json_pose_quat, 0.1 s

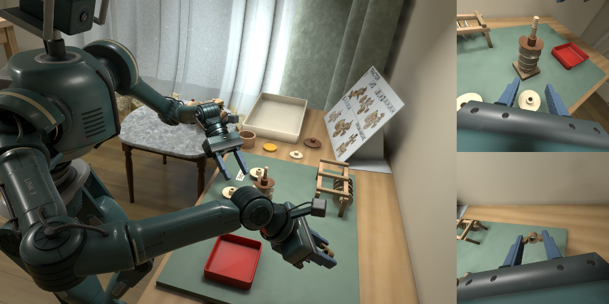R 684 -266 1012, 75 24 -61, 24 -97 -9, 37. L 477 61 949, 54 -63 -56, -76 -65 0, 52. Base. Camera 520 -787 1527, -7 85 -51, 99 13 7
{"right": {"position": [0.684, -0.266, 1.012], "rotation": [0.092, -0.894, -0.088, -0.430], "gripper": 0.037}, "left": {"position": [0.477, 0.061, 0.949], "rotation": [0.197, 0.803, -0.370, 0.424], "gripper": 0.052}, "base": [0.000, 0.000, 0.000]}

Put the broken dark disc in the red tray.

{"right": {"gripper": 0.027}, "left": {"position": [0.505, 0.045, 0.987], "rotation": [0.199, 0.803, -0.369, 0.424]}}
